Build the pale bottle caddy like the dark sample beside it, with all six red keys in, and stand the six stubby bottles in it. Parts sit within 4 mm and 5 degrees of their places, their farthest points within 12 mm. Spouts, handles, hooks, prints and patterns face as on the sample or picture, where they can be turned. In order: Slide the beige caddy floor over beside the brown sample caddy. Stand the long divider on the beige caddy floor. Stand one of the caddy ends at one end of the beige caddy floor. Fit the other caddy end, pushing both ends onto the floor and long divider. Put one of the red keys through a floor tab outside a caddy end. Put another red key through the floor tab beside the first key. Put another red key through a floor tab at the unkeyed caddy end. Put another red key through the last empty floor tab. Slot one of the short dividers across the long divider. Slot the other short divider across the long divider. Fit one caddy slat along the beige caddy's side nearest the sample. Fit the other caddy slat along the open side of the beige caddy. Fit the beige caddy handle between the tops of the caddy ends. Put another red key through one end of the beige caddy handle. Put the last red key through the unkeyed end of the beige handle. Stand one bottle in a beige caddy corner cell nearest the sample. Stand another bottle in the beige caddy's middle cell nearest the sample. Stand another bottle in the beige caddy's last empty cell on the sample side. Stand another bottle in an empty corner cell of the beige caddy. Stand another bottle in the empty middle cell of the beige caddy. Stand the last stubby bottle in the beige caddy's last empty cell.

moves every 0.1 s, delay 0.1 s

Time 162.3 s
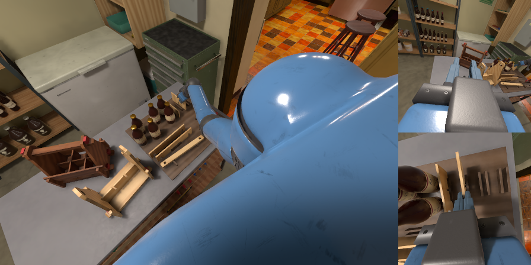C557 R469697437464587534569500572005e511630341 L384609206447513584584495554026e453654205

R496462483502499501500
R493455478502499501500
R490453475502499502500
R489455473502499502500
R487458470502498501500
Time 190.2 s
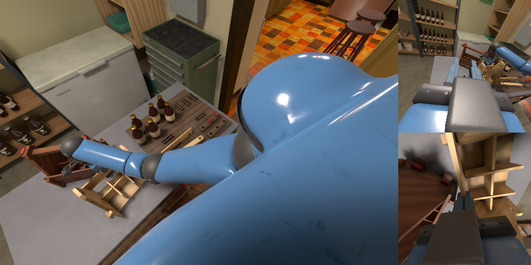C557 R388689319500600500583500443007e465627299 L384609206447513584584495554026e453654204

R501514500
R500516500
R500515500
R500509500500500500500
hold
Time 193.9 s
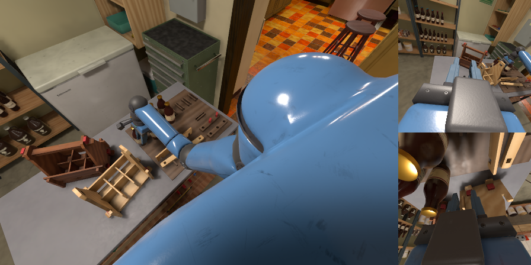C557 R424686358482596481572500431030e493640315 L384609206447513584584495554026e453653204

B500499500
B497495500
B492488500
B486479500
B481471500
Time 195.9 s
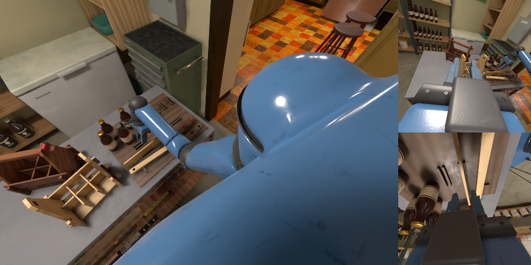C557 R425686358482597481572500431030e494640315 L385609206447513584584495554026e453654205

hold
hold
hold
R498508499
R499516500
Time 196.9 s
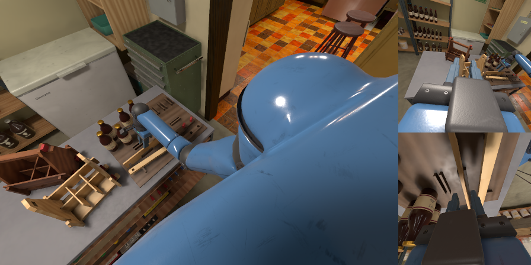C557 R423698357482597481572500431030e492641314 L384609206447513584584495554026e452654204

hold
R500500500
hold
hold
hold
hold
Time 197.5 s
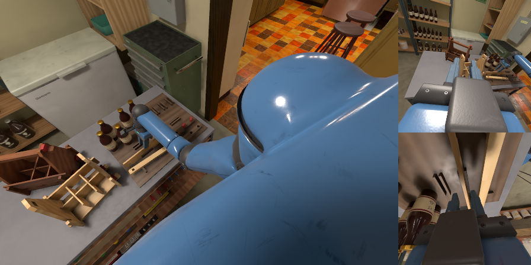C557 R423699357482597481572500431030e492641314 L384609206447513584584495554026e452654204

R500509498
R499518497
R499520497
R498516497
R498510498
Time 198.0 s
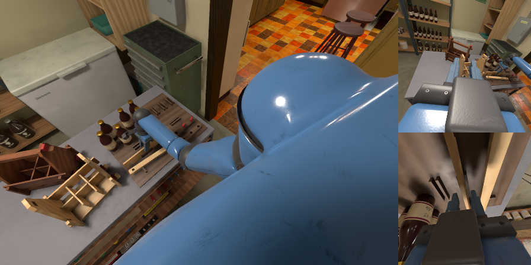C557 R423706356482597481572500431030e492640314 L384609206447513584584495554026e453654205

R499503499
hold
R500499500500500500470
hold
hold
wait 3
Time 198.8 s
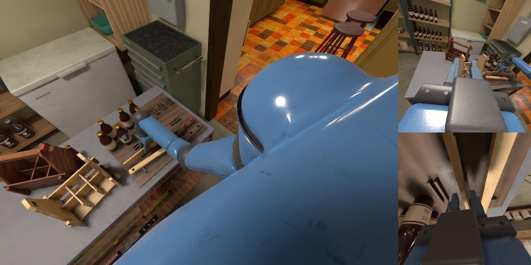C557 R422707356482597481572500431030e492640314 L384609206447513584584495554026e453654204

hold
hold
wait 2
R500499500
R500492500
R500485500
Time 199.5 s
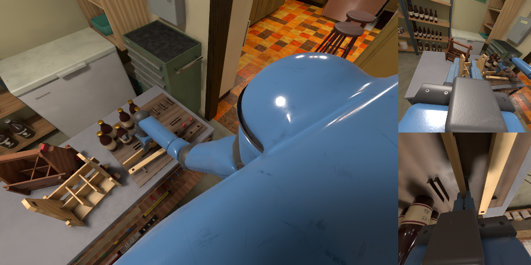C557 R422707356482597481572500431007e492640314 L384609206447513584584495554026e453654204

R500484499
R500486499
R501491500
hold
R500500500
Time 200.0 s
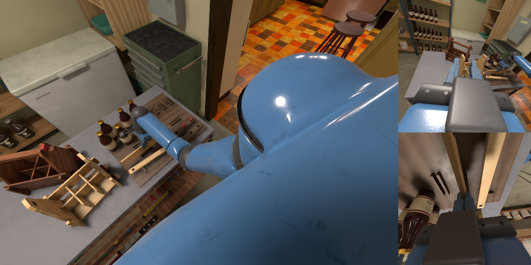C557 R423700356482597481572500431007e492641314 L384609206447513584584495554026e453654205

hold
hold
hold
R500487492500499500500
R499475483500498501500
R498465475499498501500
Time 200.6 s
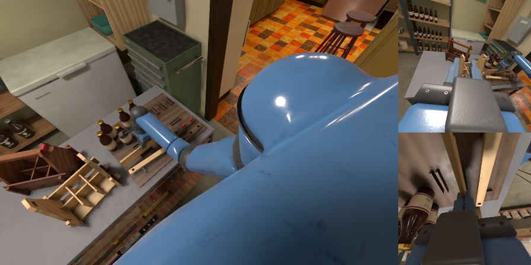C557 R422697353482597481573500432007e493641312 L384609206447513584584495554026e453654204

R496460468498498501500
R490462463499497501500
R485468460499496501500
R479476457499497500500
R474485456500497500500
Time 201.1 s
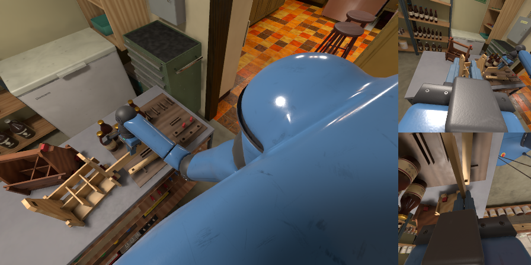C557 R417678335481596479576501436007e493644306 L384609206447513584584495554026e452654205

R470493455501497500500
R469499455501498499500
R468501456500498499500
R467501457500498500500
R466501458501498500500
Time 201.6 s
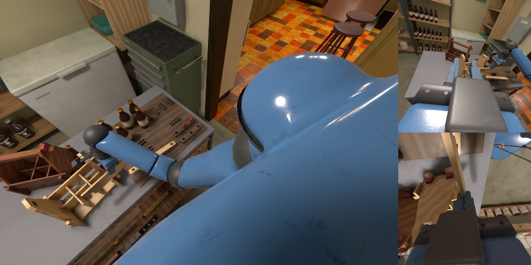C557 R400676310484597479579500439007e484641298 L384609206447513584584495554026e453654205

R465502460501498500500
R464505465500498501500
R466506471499497501500
R472506479
R480504487500499500500
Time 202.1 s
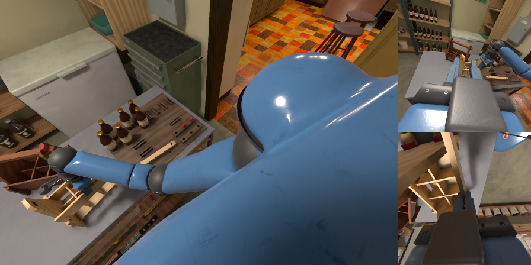C557 R382678290485597479582500443007e470633291 L384609206447513584584495554026e453654205

R490502495
R497500499
hold
hold
hold
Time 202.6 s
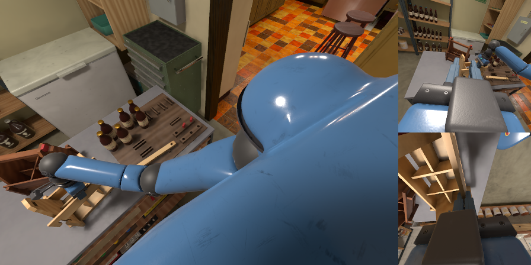C557 R377679288485597479582500443007e465629290 L384609206447513584584495554026e453654204

hold
R500505501
R501510501
R501512501
R500513501
R500512501
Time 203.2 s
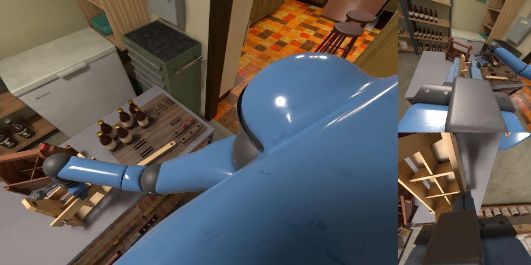C557 R378683288485597479582500443007e466629290 L384609206447513584584495554026e453654205

R499510501
R499509501
R499508501
R499510501
R500514500
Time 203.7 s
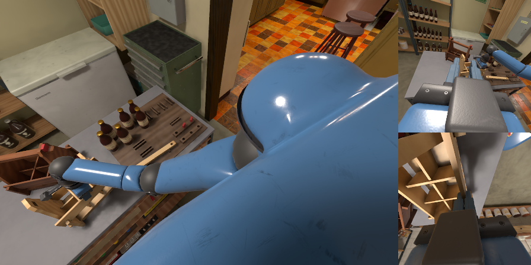C557 R377689288485597479582500443007e465629290 L384609206447513584584495554026e453654205

R500516500
R500515500
R500509500
hold
R500502500500500500500
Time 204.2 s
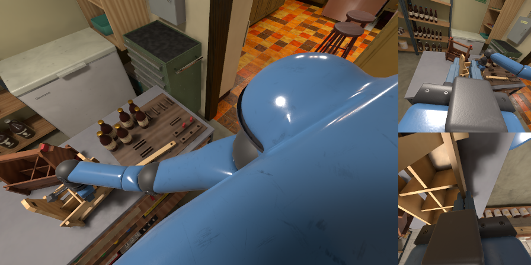C557 R377696288485597479582500443007e464628291 L384609206447513584584495554026e453653205

hold
hold
R500501500
R500501500500500500515
hold
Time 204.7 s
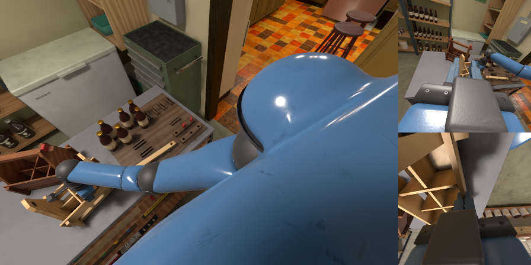C557 R377696288485597479582500443007e464627291 L384609206447513584584495554026e453654205

hold
R500500500
R500497501
R502487503
R505478505500499500500
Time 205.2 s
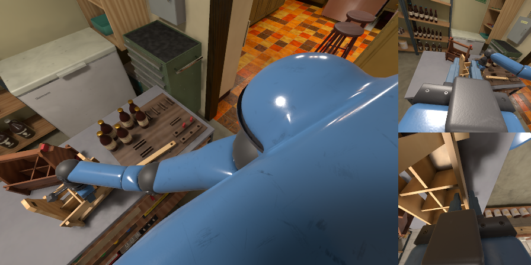C557 R377695289485597479582500443022e464628291 L384609206447513584584495554026e453653204

R508479506502495501500
R511486506503491503500
R514492507504487505500
R516496508505484506528
R517497509506483506500
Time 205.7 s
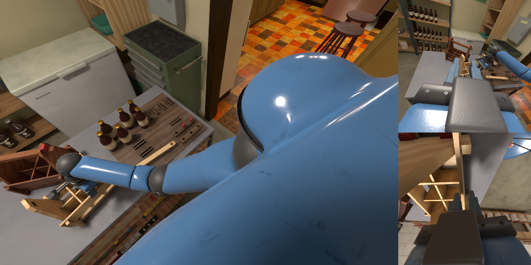C557 R382687292482597481590508458022e470633291 L384609206447513584584495554026e453654205

R518498511506483506500
R518499513506484506500
R519499514506484506500
R520499515506483506500
R520499516506483506500
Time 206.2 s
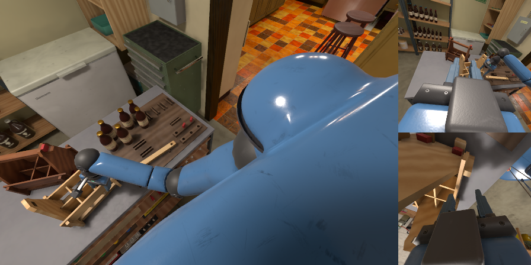C557 R393686299476596486597523490050e483641291 L384609206447513584584495554026e453654205

R520499517505483506500
R520499517505483505500
R520499518506484505500
R520500518506484506500
R521500519506483506500
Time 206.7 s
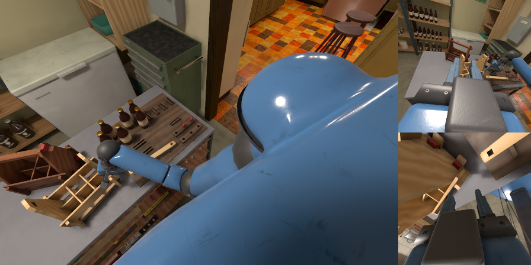C557 R404685309469594487591533524050e495647292 L384609206447513584584495554026e453654204

R521500519506483506500
R521500520506483506500
R521501521506483506500
R522501522506484506500
R522501522506484506500
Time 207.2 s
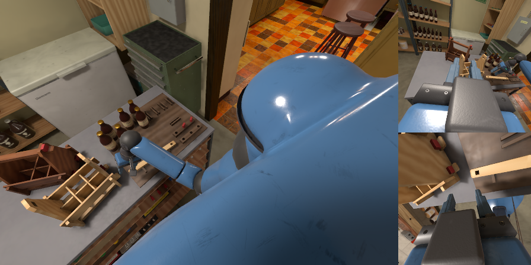C557 R415686320462592486574539555050e506650293 L384609206447513584584495554026e453654205

R522501522506483506500
R521502522506483506500
R521503522506483506500
R521503522506483506500
R521503522506483506500
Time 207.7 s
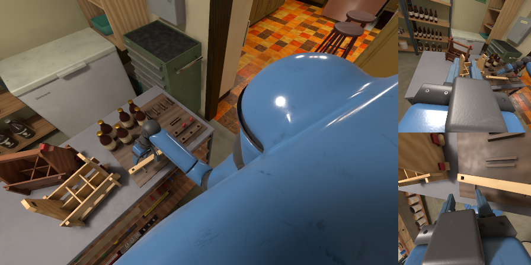C557 R427687333456588483547539579050e513652293 L384609206447513584584495554026e453654205

R521504522506483506500
R520505521506484506500
R520505520506484506500
R520506520506483506500
R519506521506483506500
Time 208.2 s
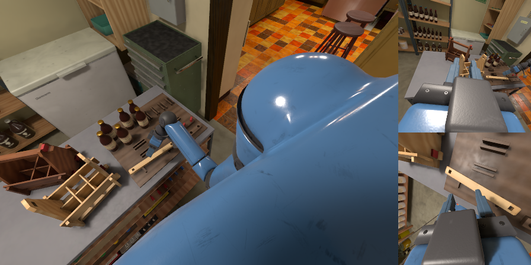C557 R439689344452585478515533593050e516652295 L384609206447513584584495554026e453654205

R519507520506483505500
R519508519506483505500
R519509520506483506500
R519511520506483506500
R519512519506483506500
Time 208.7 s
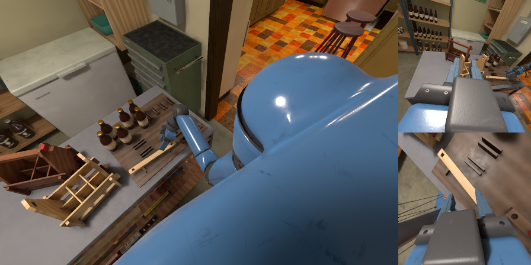C557 R449694355450582471480522595050e516651302 L384609206447513584584495554026e453654205

R519513519506484506500
R519514519506484506500
R518515518506483506500
R517515518506484506500
R516515516506486505500
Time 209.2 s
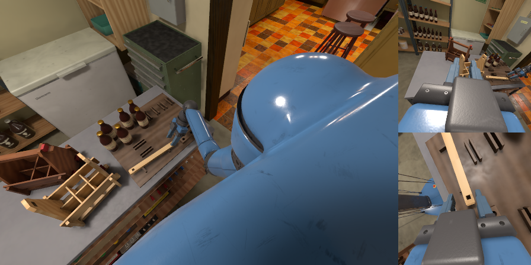C557 R459702366451579463449508586050e516648312 L384609206447513584584495554026e453654205

R512512512504489503500
R508508508503493502500
R504504504502496501500
R501501501
hold
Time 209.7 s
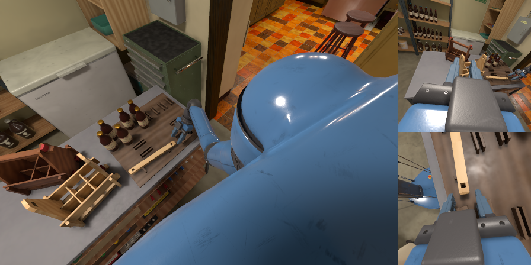C557 R464707371452579460436500577050e516645319 L384609206447513584584495554026e453654204

hold
R500500500
hold
hold
R501500500
hold
R500500500
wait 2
R496507496
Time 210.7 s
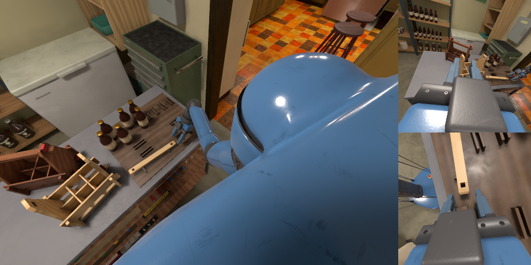C557 R464707371453579461436500577050e515645319 L384609206447513584584495554026e453654205

R492514492
R490516491
R491514493
R495508495
hold
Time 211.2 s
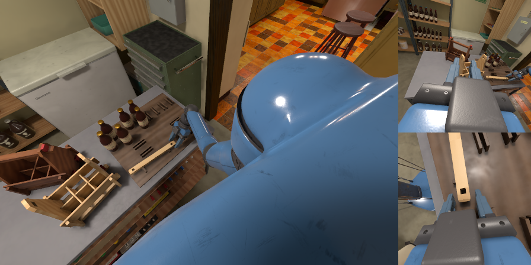C557 R460714367453579460436501577050e514645319 L384609206447513584584495554026e453654205

hold
R501500501500500500460
R501500500500500500460
R500499500501500500460
R500499500500500500460
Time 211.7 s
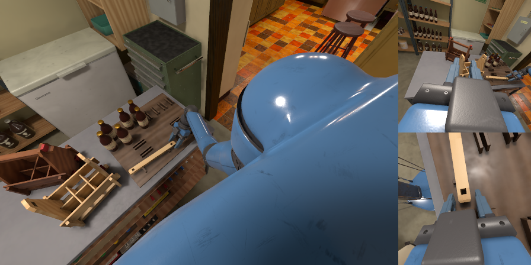C557 R460714367453579461436500577041e514645318 L384609206447513584584495554026e453654204

R500500500500500500466
hold
R500499500
R500495500
R500490500
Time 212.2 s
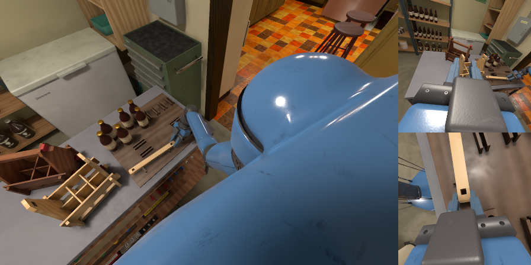C557 R460713367453579461436500577027e514645318 L384609206447513584584495554026e453654205

R500488499
R500489499
R500493499
hold
hold
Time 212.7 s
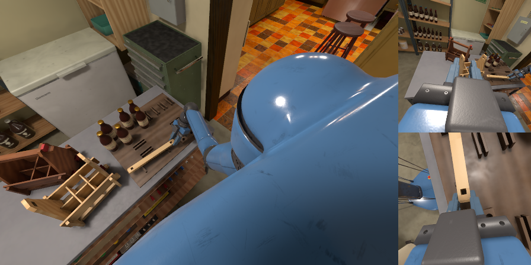C557 R460709367453579461436500577027e515646316 L384609206447513584584495554026e453654205

R500500501499500501500
hold
hold
R492491502500498500500
R483481505500497500500
